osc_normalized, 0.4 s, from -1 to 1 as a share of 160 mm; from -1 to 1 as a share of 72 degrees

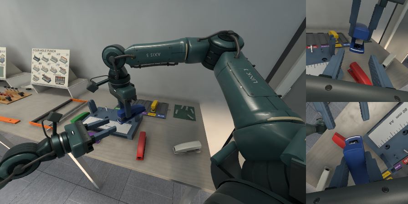R 441 -106 1077, 0 1 -100, 97 25 0, 30. L 422 -35 1056, 25 -95 -17, -97 -26 1, 48. Base. Camera 107 -44 1340, 72 -41 -55, -49 -87 0

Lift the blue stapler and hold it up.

[-0.005, 0.006, -0.002, -0.008, -0.002, 0.000, 0.67, 0.029, -0.103, -0.008, 0.012, 0.001, 0.000, 0.13, 0.000, 0.000, 0.000]
